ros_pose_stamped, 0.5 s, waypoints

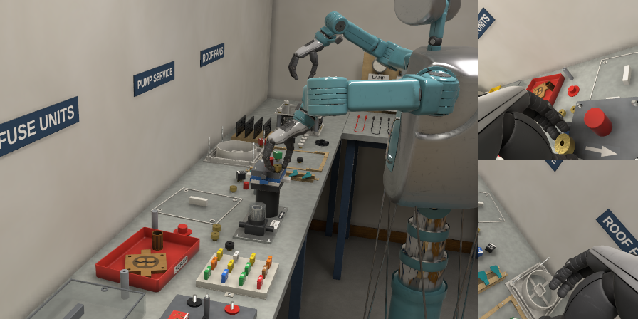R 473 -339 345, 0 0 -100, 97 26 0, 36, tips 14 21 124, 24 72 125, 6 73 125. L 453 199 179, 5 -2 -100, -72 -70 -2, 30, tips 15 -24 124, 24 -69 126, 6 -70 125. Base. Camera 190 1695 699, 23 -92 -32, -97 -26 4
right_pose: {position: {x: 0.4729, y: -0.3390, z: 0.3449}, orientation: {x: 0.609, y: 0.793, z: 0.000, w: 0.003}}
right_gripper: {position: 0.0361}
right_thumb: {thumb_x: 0.0145, thumb_y: 0.0215, thumb_z: 0.1241}
right_index: {index_x: 0.0238, index_y: 0.0725, index_z: 0.1251}
right_middle: {middle_x: 0.0063, middle_y: 0.0727, middle_z: 0.1253}
left_pose: {position: {x: 0.4529, y: 0.1988, z: 0.1787}, orientation: {x: -0.920, y: 0.390, z: -0.027, w: 0.002}}
left_gripper: {position: 0.0300}
left_thumb: {thumb_x: 0.0151, thumb_y: -0.0244, thumb_z: 0.1241}
left_index: {index_x: 0.0236, index_y: -0.0689, index_z: 0.1255}
left_middle: {middle_x: 0.0062, middle_y: -0.0698, middle_z: 0.1254}
base: {forward: 0.0000, left: 0.0000, turn_left: 0.000}

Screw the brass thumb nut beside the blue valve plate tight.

right_pose: {position: {x: 0.4723, y: -0.3388, z: 0.3451}, orientation: {x: 0.609, y: 0.793, z: 0.003, w: -0.001}}
right_gripper: {position: 0.0360}
right_thumb: {thumb_x: 0.0146, thumb_y: 0.0212, thumb_z: 0.1241}
right_index: {index_x: 0.0237, index_y: 0.0715, index_z: 0.1251}
right_middle: {middle_x: 0.0063, middle_y: 0.0728, middle_z: 0.1253}
left_pose: {position: {x: 0.4528, y: 0.1984, z: 0.1783}, orientation: {x: -0.990, y: 0.137, z: -0.025, w: 0.000}}
left_gripper: {position: 0.0169}
left_thumb: {thumb_x: 0.0152, thumb_y: -0.0305, thumb_z: 0.1241}
left_index: {index_x: 0.0236, index_y: -0.0609, index_z: 0.1256}
left_middle: {middle_x: 0.0062, middle_y: -0.0618, middle_z: 0.1255}
